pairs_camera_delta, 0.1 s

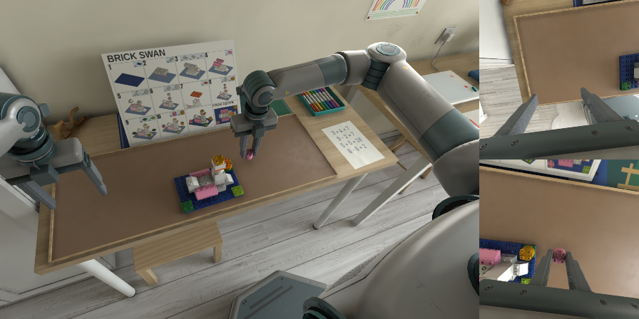R 30 -23 839, -8 60 80, 93 -23 27, 30. L -384 85 596, -8 59 80, 93 -25 28, 100. Camera 713, 8 -60 -80

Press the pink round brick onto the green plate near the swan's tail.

R: position x=-3 y=-34 z=-59 rotation rx=+0.2 ry=-2.4 rz=-3.3 grip=-10 | L: position x=+0 y=+0 z=+0
